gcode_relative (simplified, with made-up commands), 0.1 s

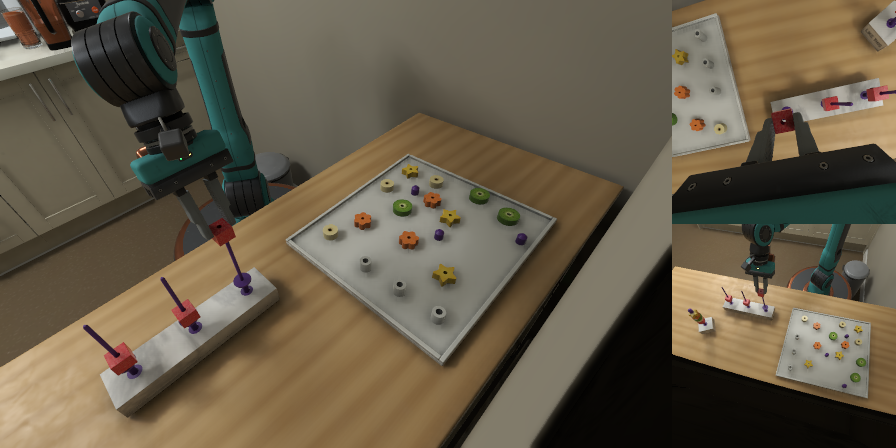R 570 -227 198, 34 3 -94, 9 -100 0, 27. Camera 974 -306 540, -58 42 -70, 63 77 -6

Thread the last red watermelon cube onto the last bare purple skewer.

G91 G1 X-0.3 Y-0.1 Z-8.5 A0.0 B0.0 C0.0 S24.8
